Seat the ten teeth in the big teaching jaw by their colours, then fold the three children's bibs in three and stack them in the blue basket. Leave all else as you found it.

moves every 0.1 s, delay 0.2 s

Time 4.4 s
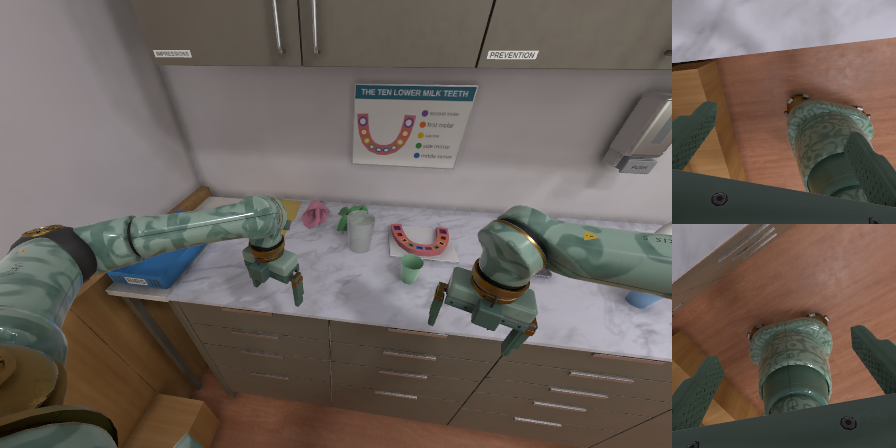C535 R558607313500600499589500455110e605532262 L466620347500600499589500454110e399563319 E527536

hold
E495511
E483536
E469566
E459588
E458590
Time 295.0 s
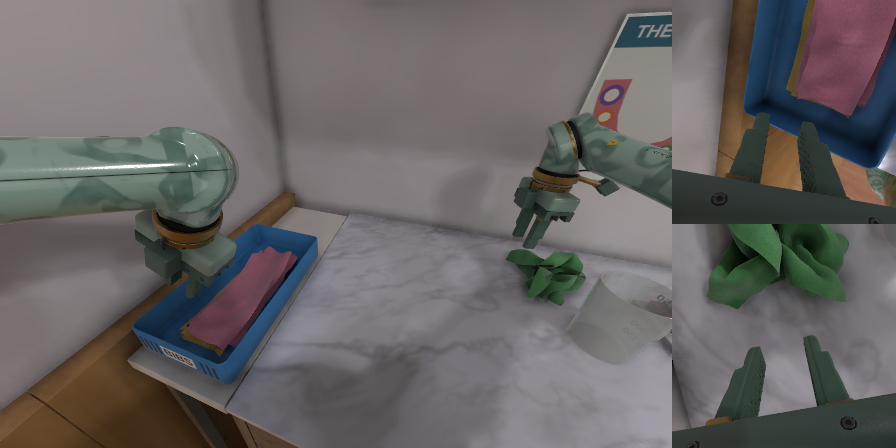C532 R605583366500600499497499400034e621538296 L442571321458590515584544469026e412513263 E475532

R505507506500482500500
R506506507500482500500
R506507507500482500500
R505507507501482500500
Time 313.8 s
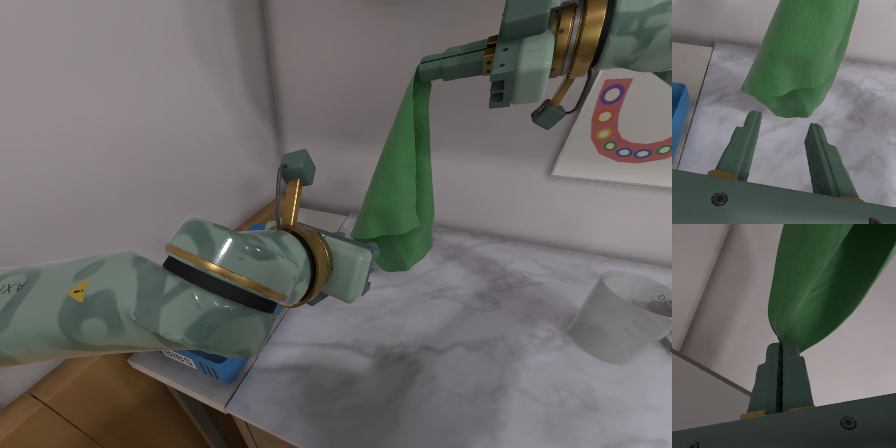C532 R528501349419518556465561429002e623535292 L508553323545544577586500450039e412540270 E475532

R501500500492506504500
R501500500494505503500
R500500500496503502500
hold
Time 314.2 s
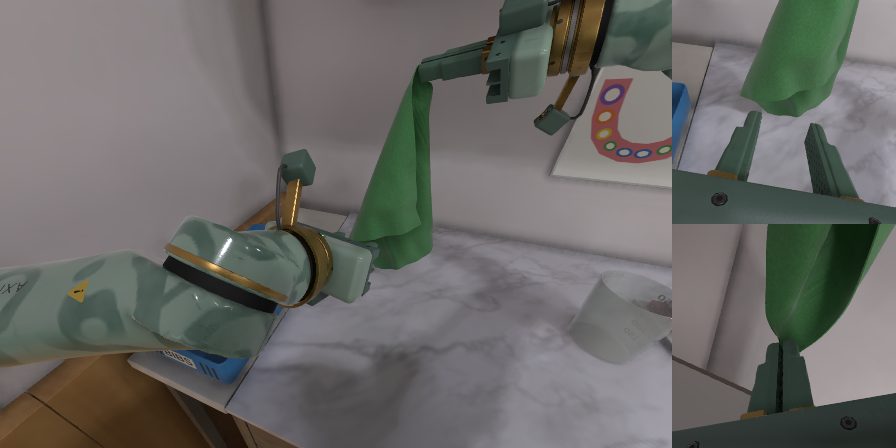C532 R528501350423520560456551426002e623534293 L508553323545544577586500450039e412540270 E475532

R500499499
hold
hold
hold
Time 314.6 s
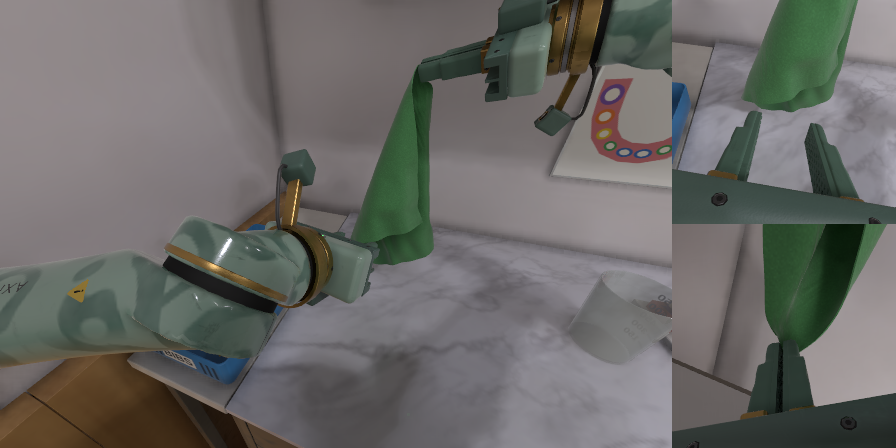C532 R528501350424521561454549426002e623534293 L508553323545544577586500450039e412540270 E475532

hold
hold
hold
hold
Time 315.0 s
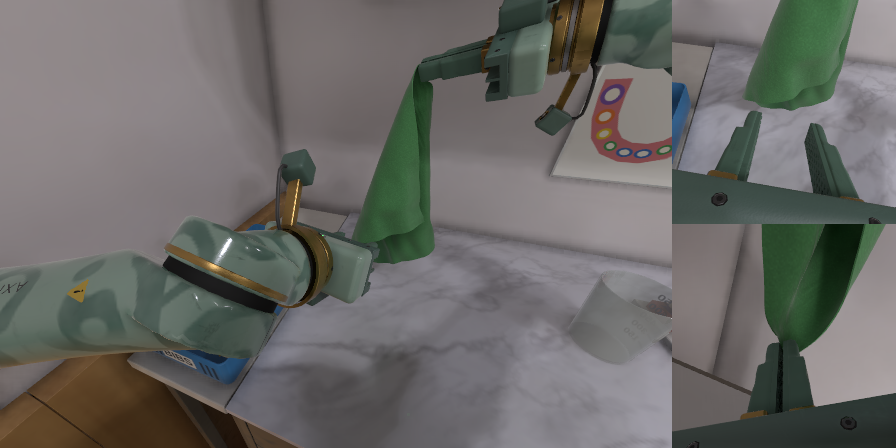C532 R528501350424521561454549426002e623534293 L508553323545544577586500450039e412540270 E475532

hold
hold
hold
hold
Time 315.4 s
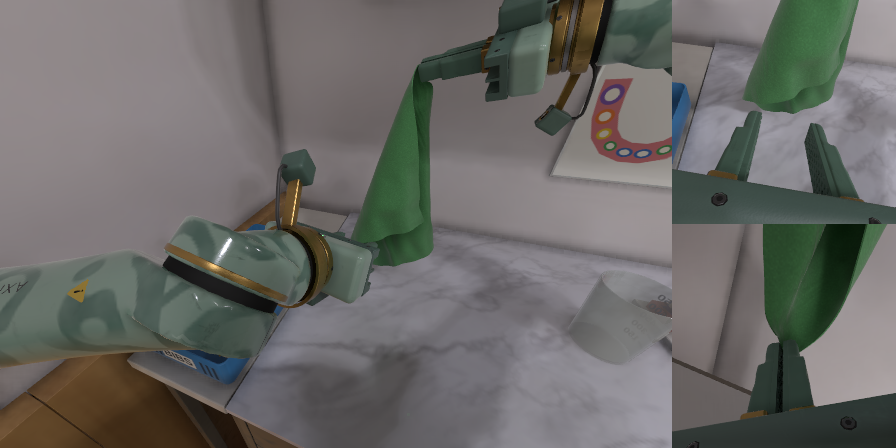C532 R528501350424521561454549426002e623534293 L508553323545544577586500450039e412540270 E475532

hold
hold
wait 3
R500500499503499498500
R500500499506498495500
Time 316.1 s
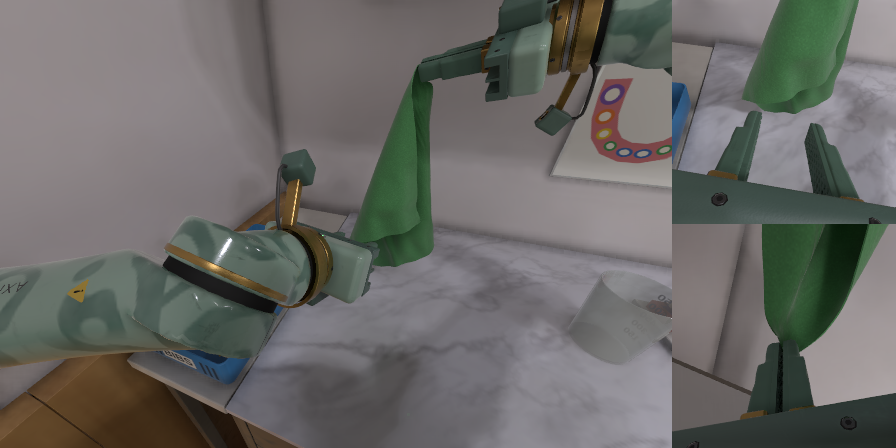C532 R528501350424521561454549426002e623534293 L508553323545544577586500450039e412540270 E475532

R500500499509498492500
R500499500511497489500
R500499499512497489500
R500499499512497489500
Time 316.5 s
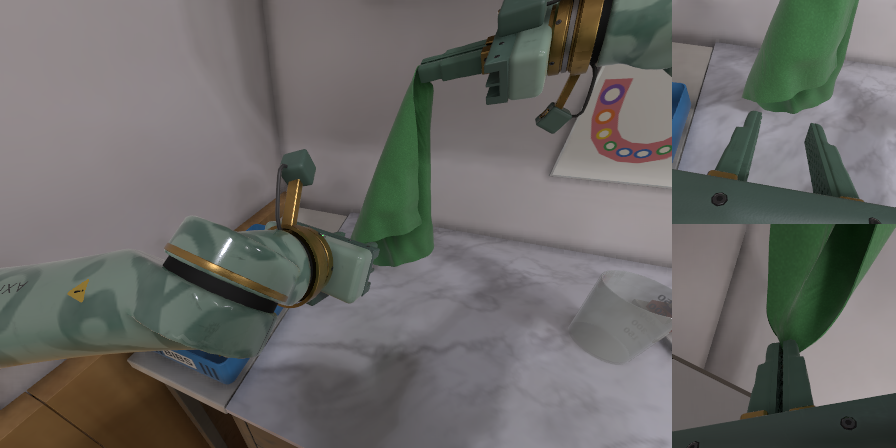C532 R528501350424521561461560430002e623533293 L508553323545544577586500450039e412540270 E475532

R500500499512497489500
R500499499512497489500
R500499499512497489500
R500499499512497489500
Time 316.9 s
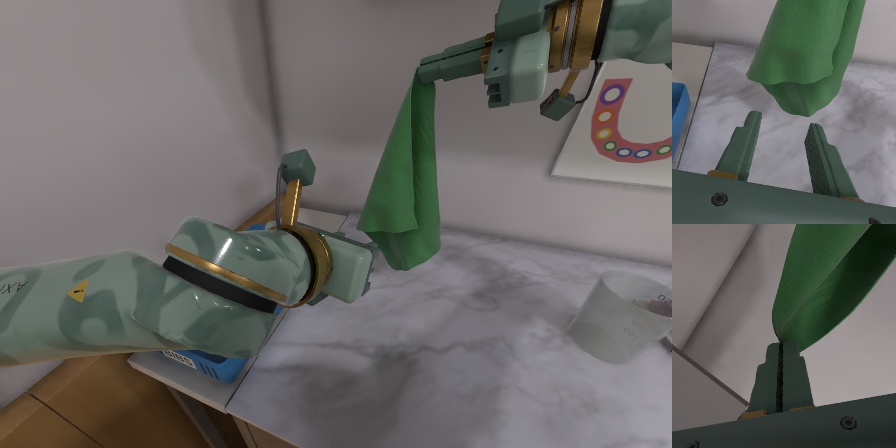C532 R528501350424523561474575439002e622533293 L508553323545544577586500450039e412540270 E475532

R500500500513498489500
R500500500513498489500
R500499499512497489500
R500499499512497489500
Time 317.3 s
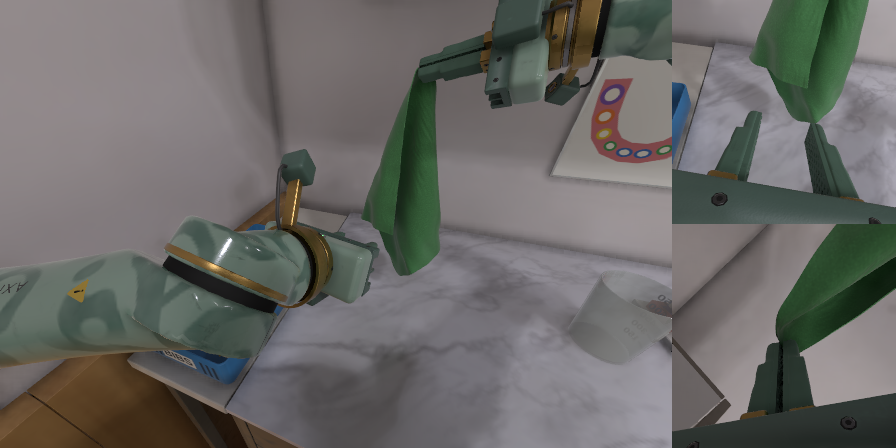C532 R528501350426524563491589456002e622532294 L508553323545544577586500450039e412540270 E475532

R501499499512497489500
R500500499512497489500
R500499499512497488500
R500499499512497488500
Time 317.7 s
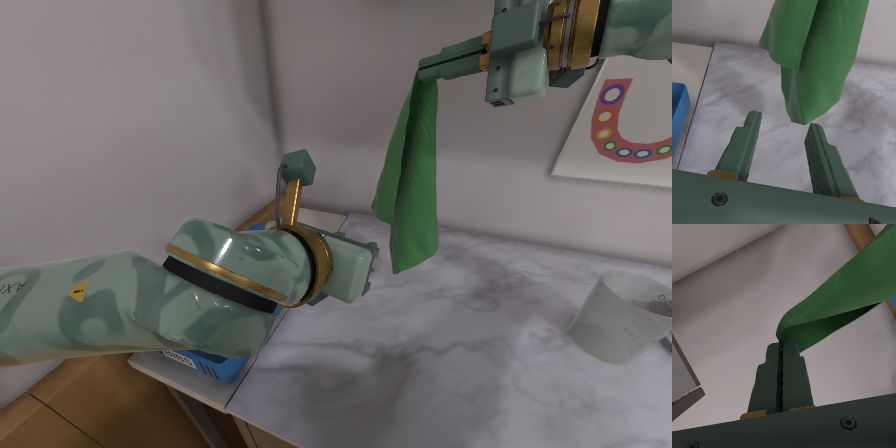C532 R528501350427525564506595470002e622532294 L508553323545544577586500450039e412540270 E475532

R500499499512497489500
R500500499512497489500
R500500500513497489500
R500499500513497489500
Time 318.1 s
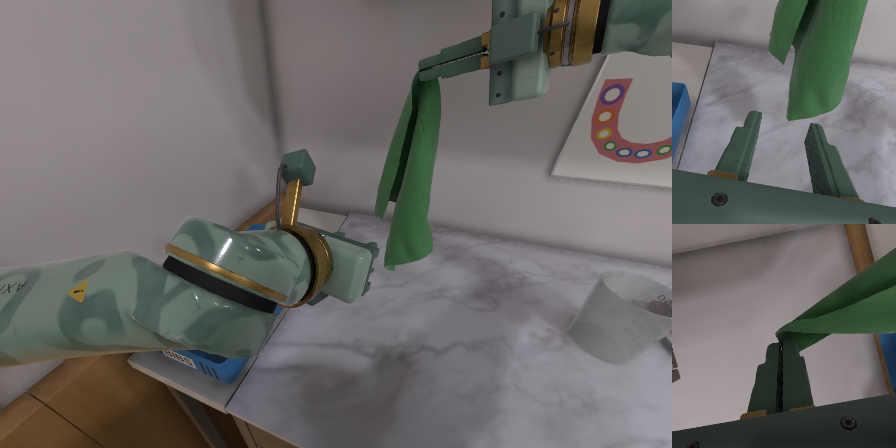C532 R528501350428525565525596490002e621532294 L508553323545544577586500450039e412540270 E475532

R500499499512497489500
R500499499512497489500
R500499499512497489500
R500499499512498489500
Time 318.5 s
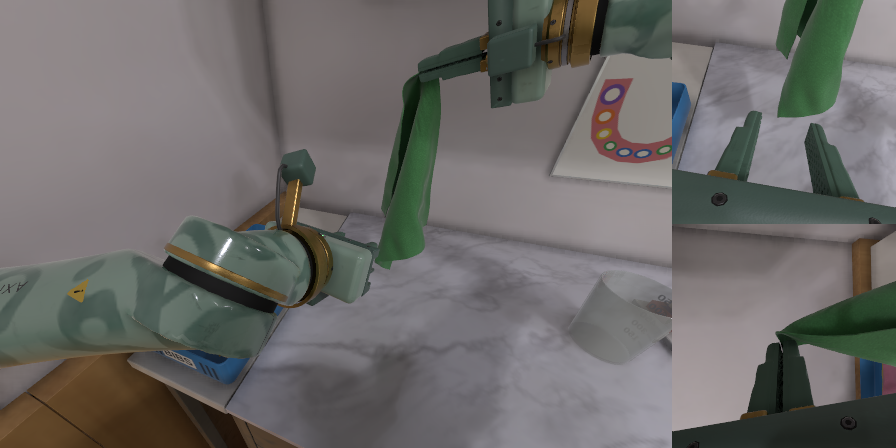C532 R528501350429525566541591509002e621532294 L508553323545544577586500450039e412540270 E475532

R500499499510498491500
R500499499507498493500
R500499500504499497500
hold
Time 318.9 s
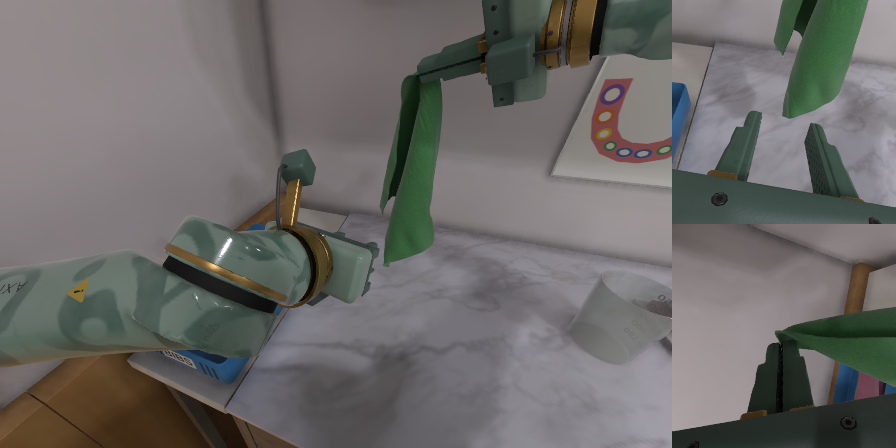C532 R528501350431525568552582524002e621531295 L508553323545544577586500450039e412540270 E475532

hold
hold
hold
hold
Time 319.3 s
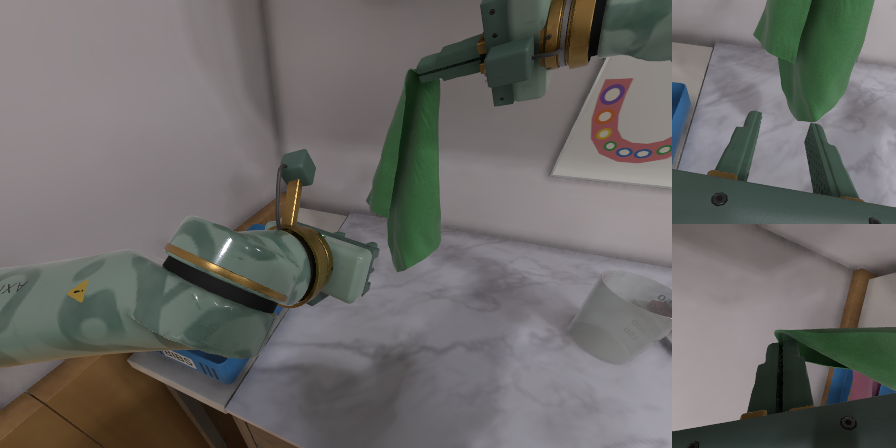C532 R528501350431524568554580527002e621532295 L508553323545544577586500450039e412540270 E475532

hold
hold
hold
hold
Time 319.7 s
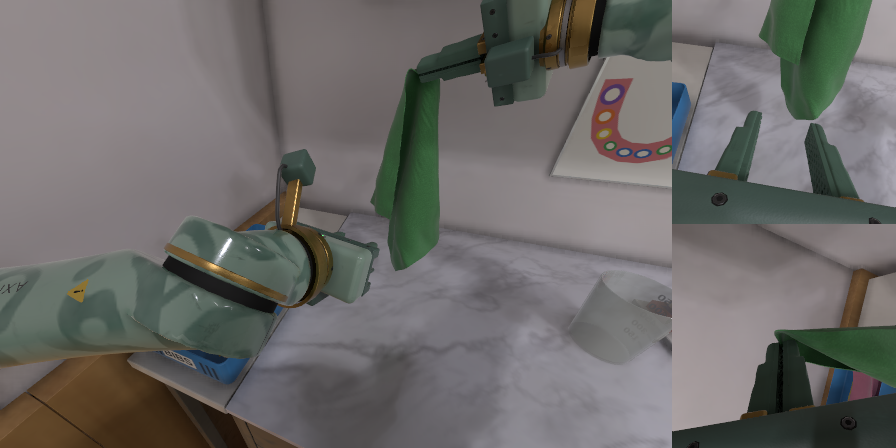C532 R528501350431524568554580527002e621532295 L508553323545544577586500450039e412540270 E475532

hold
hold
hold
hold
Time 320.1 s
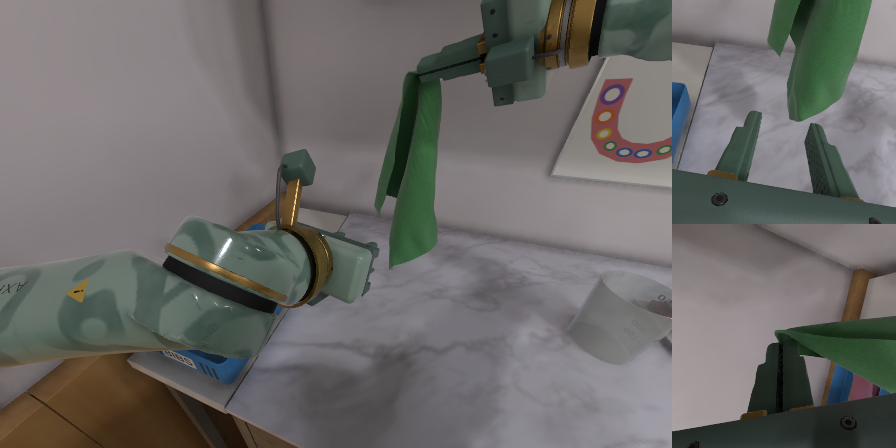C532 R528501350431524568554580527002e621532295 L508553323545544577586500450039e412540270 E475532

hold
hold
hold
hold
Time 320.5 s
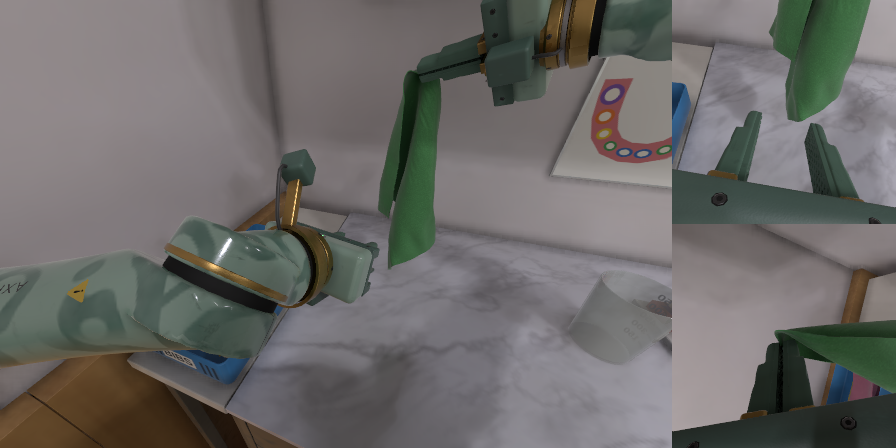C532 R528501350431524568554580527002e621532295 L508553323545544577586500450039e412540270 E475532

hold
hold
hold
hold
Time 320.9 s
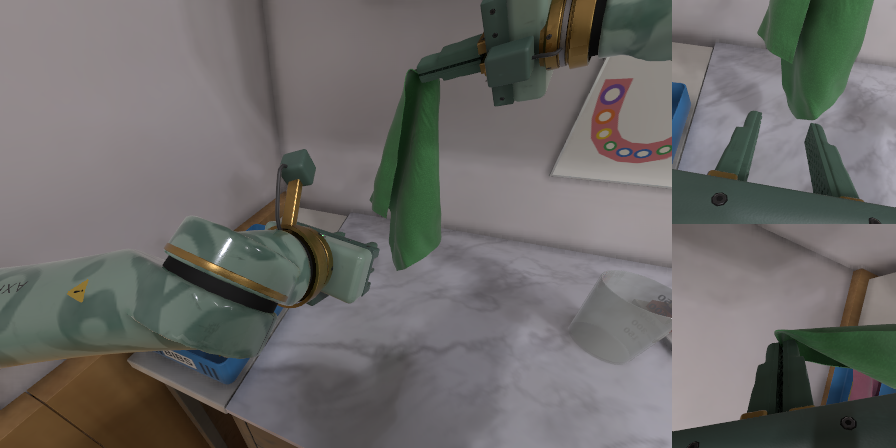C532 R528501350431524568554580527002e621532295 L508553323545544577586500450039e412540270 E475532

hold
hold
hold
hold
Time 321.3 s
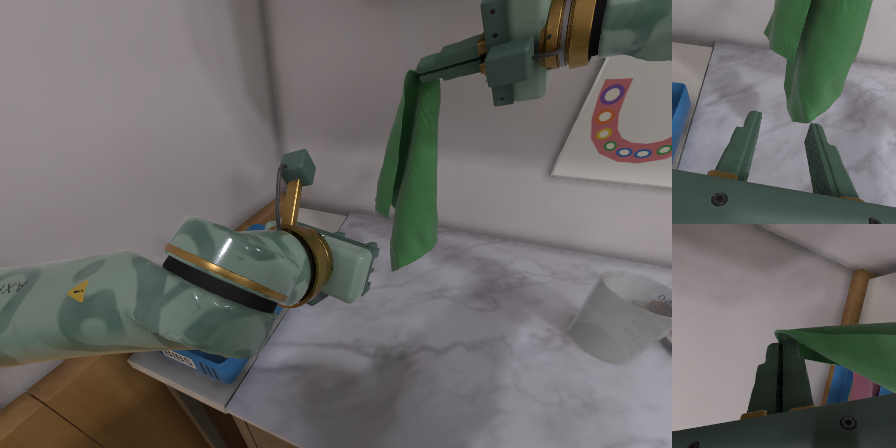C532 R528501350431524568554580527002e621532295 L508553323545544577586500450039e412540270 E475532

hold
hold
hold
hold
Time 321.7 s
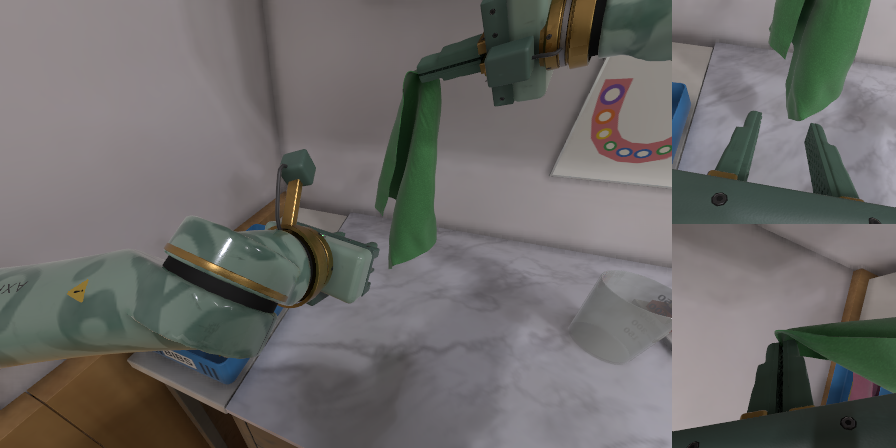C532 R528501350431524568554580527002e621532295 L508553323545544577586500450039e412540270 E475532

hold
hold
hold
hold
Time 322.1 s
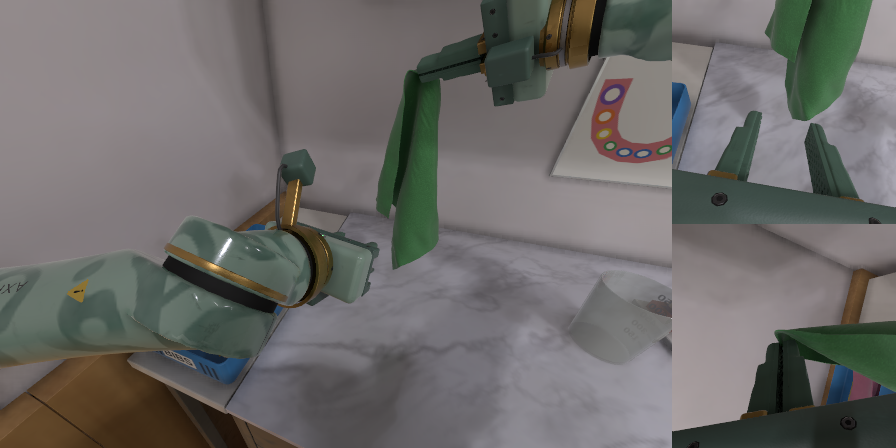C532 R528501350431524568554580527002e621532295 L508553323545544577586500450039e412540270 E475532

hold
hold
hold
hold
